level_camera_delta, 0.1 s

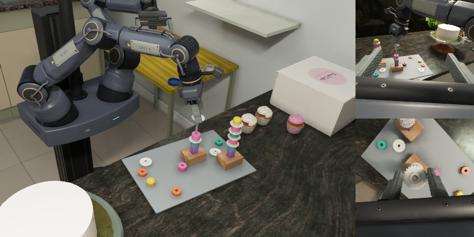R 105 588 872, 28 96 -5, -18 0 -98, 42. L -59 435 1219, 17 7 -98, -99 1 -17, 110. Camera 786, 3 57 82, 100 -6 0

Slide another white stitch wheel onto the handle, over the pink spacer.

R499504500499500497490 L500500500500500500500
